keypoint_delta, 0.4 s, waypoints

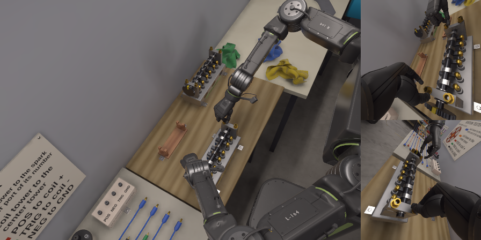R 94 949 613, 3 100 2, -80 4 -60, 0, tips 25 37 103, 16 30 99, 5 36 62, -8 34 55, -18 33 50. L -39 938 394, 1 100 -3, 33 -3 -94, 13, tips 13 -21 105, 13 -57 105, 5 -36 62, -9 -34 55, -18 -33 50. Base. Camera 1108, -8 83 55, 99 10 0

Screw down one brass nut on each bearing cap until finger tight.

R497504501501500500501500500t495536475i505479480m500500497r500500498l500500498 L498501501499500503502500495t500500500i500501500m500500500r500500500l501500499 B500500500
